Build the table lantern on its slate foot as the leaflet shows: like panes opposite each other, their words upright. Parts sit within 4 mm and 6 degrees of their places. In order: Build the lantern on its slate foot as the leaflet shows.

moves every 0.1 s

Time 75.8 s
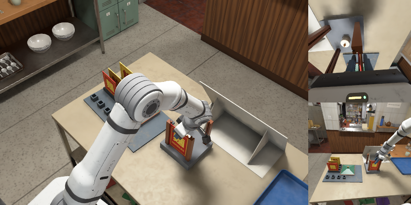C549 R522765431475594524429500429022e486643375

R500483500
R499475500
R498471501
R492472508
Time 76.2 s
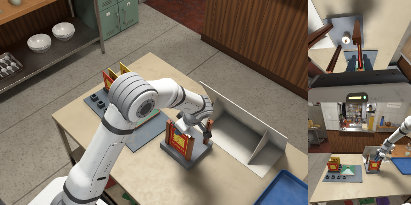C549 R522756431475594524429500429022e482639372

R484475517
R473482530499500499500
R465488539498501498500
R460493544
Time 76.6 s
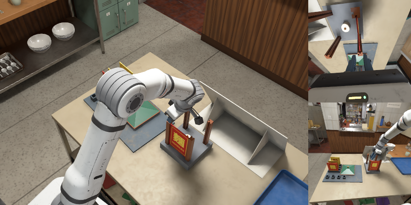C549 R512748442477595523429500430022e475636374

R459497544499501499500
R460500544499501499500
R459502544498501499500
R459504544499501499500
